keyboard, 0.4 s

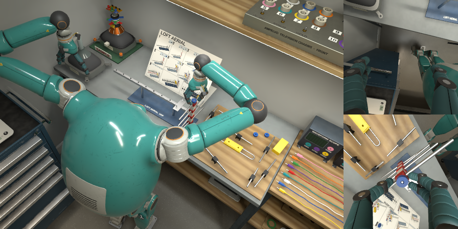R 171 972 862, -1 100 -1, -95 -1 -33, 31, tips 0 -25 145, 12 24 146, -12 24 146. L -403 852 935, 0 100 0, 89 0 -46, 126, tips 0 75 145, 12 -74 147, -12 -74 147. Base. Camera 1186, 5 78 62, 100 -6 0

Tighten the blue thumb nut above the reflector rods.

R> a2 w2 i1 q47
